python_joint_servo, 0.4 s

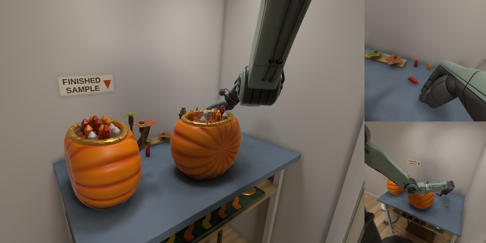R joints 58 31 58 34 -74 -37, 514 -442 69, 3 33 -94, 94 -33 -9, 0, tips 19 45 149, 22 66 150, 7 52 89, -13 48 80. Torso joints 750. Base. Camera -13 336 414, 64 -70 -31, -74 -68 2
arm.servo_j([1.018, 0.540, 1.009, 0.590, -1.299, -0.644])
arm.gripper.move(0.000)
arm.move_thumb(0.019, 0.045, 0.149)
arm.move_index(0.022, 0.066, 0.150)
arm.move_middle(0.007, 0.052, 0.089)
arm.move_ring(-0.013, 0.048, 0.080)
torso.move(0.750)
base.move(0.000, 0.000, 0.000)

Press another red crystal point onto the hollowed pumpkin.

arm.servo_j([0.996, 0.524, 0.995, 0.645, -1.229, -0.594])
arm.gripper.move(0.005)
arm.move_thumb(0.020, 0.038, 0.149)
arm.move_index(0.020, 0.077, 0.152)
arm.move_middle(0.007, 0.052, 0.090)
